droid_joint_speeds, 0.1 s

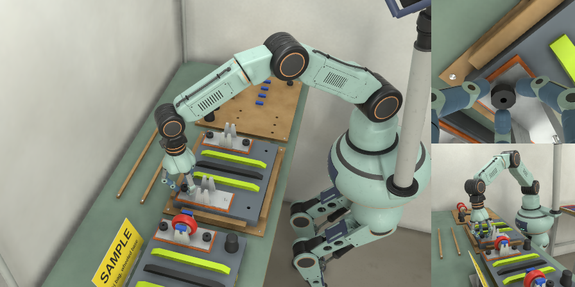R joints -22 44 67 1 67 -167, 531 240 55, -13 3 -99, -98 -14 12, 32, tips 0 -24 147, 21 12 147, -21 12 146. Torso joints 234. Base. Camera 384 1141 1074, 5 -73 -68, -100 -7 1

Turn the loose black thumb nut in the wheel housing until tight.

[0.01, 0.00, -0.01, 0.00, 0.00, -0.01, 0.78, 0.000, 0.000, 0.000, 0.000, 0.000, 0.000, 0.000, 0.000, 0.000, 0.000, 0.000, 0.000, 0.00]
